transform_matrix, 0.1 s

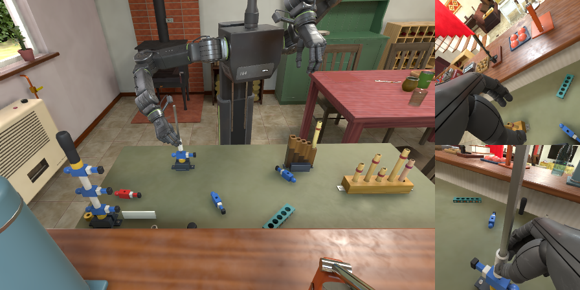R 352 -442 136, 12 52 -85, 98 -17 3, 11, tips 13 28 105, 19 52 105, 6 51 105, -8 35 47, -18 35 42. L 527 -46 429, 0 0 -100, -100 0 0, 45, tips 13 -11 104, 20 -68 105, 5 -68 105, -8 -34 56, -18 -33 50. Base. Camera 1115 -524 643, -78 25 -58, 32 95 -3
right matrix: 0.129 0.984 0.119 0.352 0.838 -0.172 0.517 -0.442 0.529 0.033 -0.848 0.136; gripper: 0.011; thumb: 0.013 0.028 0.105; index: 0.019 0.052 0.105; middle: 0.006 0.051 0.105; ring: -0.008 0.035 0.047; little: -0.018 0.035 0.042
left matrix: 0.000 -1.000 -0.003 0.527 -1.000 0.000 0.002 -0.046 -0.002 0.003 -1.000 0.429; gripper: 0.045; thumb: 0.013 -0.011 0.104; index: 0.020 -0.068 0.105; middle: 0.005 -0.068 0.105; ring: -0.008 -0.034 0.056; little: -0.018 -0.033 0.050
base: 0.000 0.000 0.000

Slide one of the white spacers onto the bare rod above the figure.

right matrix: 0.131 0.984 0.119 0.352 0.840 -0.174 0.514 -0.442 0.526 0.033 -0.850 0.125; gripper: 0.000; thumb: 0.013 0.034 0.103; index: 0.019 0.049 0.104; middle: 0.006 0.048 0.103
left matrix: 0.000 -1.000 -0.002 0.527 -1.000 0.000 0.000 -0.045 0.000 0.002 -1.000 0.429; thumb: 0.013 -0.010 0.104; little: -0.018 -0.033 0.049
